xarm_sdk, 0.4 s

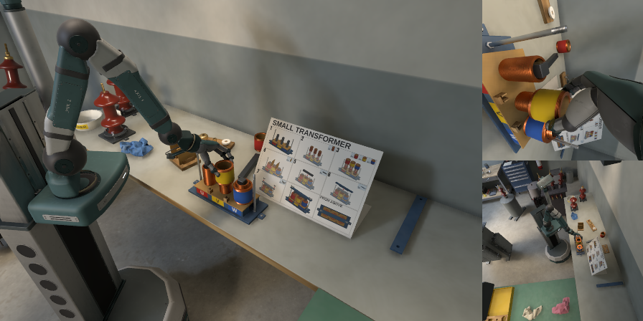R 482 213 151, 57 -23 -79, 37 93 0, 63, tips 16 8 124, 21 86 125, 4 86 125. Base. Camera 693 -685 814, -13 81 -57, 99 13 -4
arm.set_servo_cartesian([481.6, 212.7, 150.5, 180.0, 38.1, 158.2])
arm.set_gripper_position(558)
arm.move_thumb(15.6, 7.7, 124.4)
arm.move_index(21.2, 85.6, 125.3)
arm.move_middle(4.2, 85.8, 125.2)
base.move(0.0, 0.0, 0.0)

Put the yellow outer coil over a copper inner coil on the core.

arm.set_servo_cartesian([481.1, 212.5, 108.1, 179.9, 38.1, 158.2])
arm.set_gripper_position(427)
arm.move_thumb(14.9, 27.7, 122.4)
arm.move_index(21.1, 73.0, 124.4)
arm.move_middle(4.4, 78.9, 124.1)
